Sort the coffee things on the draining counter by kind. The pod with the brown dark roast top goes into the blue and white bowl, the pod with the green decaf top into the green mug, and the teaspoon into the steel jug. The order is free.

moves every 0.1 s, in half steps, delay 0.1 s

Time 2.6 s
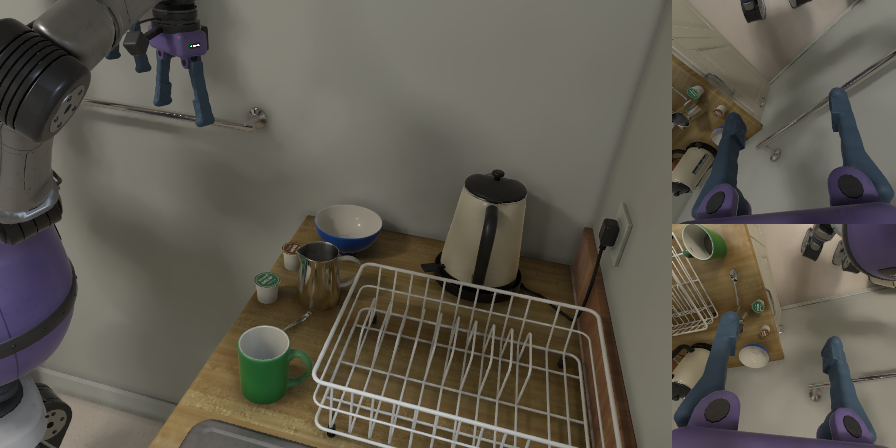C530 R445585467500600500427500568100e425550392 L402586535500600500427500568100e328546563

hold
R506514501500502500500e518512498
R519536504500506500500e536526496
R533562505500510500500e538530496
R541580508500514500472
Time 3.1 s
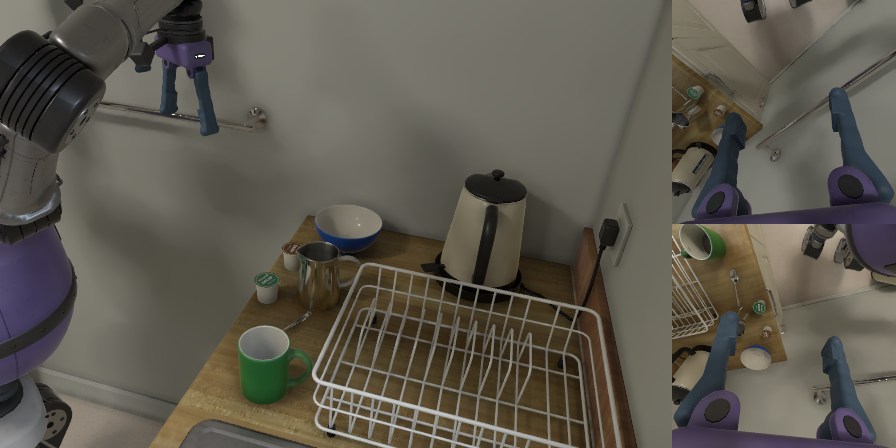C530 R447590467500600500429500570100e429553391 L402586535500600500427500568100e328546563

R543588509500516500500
R545592509500516500500
R545592507500516500500
R545592507500516500500e529520509
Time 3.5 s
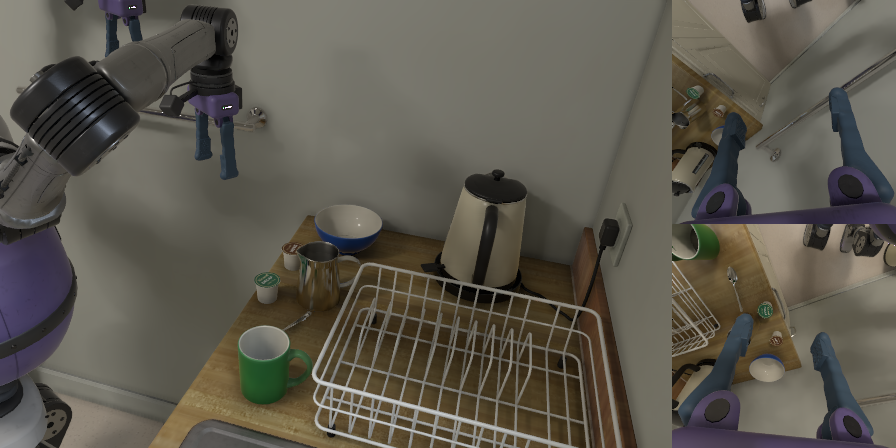C530 R457610469499600500438500578072e437559392 L402586535500600500427500568100e328546563

R545592509502514498500e528516513
R543594509502514498500
R543594507500516498500
R545594507500516500500
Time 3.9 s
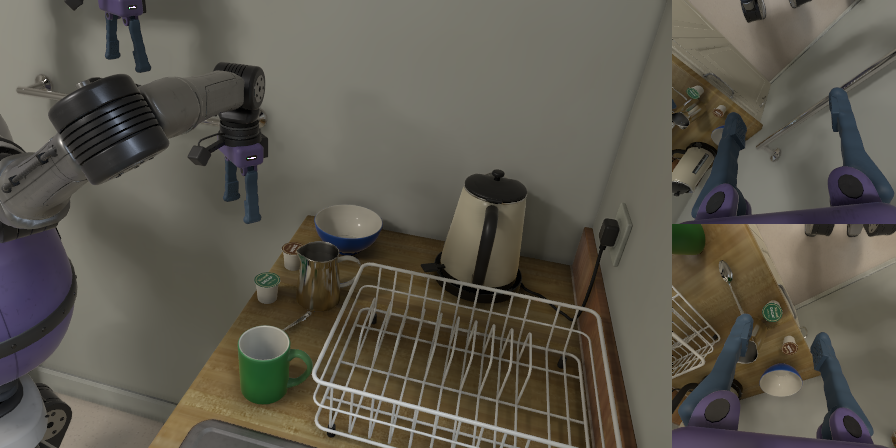C530 R467631471500600500447500585072e444563394 L402586535500600500427500568100e328546563

R543590507502516500500
R539590508502516498500
R531576507500512498500
R521558504500508500500
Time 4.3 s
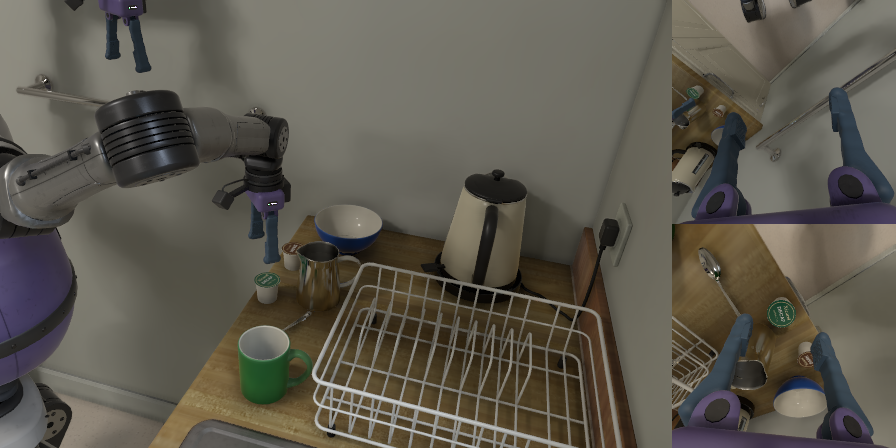C530 R476651472499600500458500591072e451568401 L402586535500600500427500568100e328546563

R512534503502506498500
R504512502
hold
hold
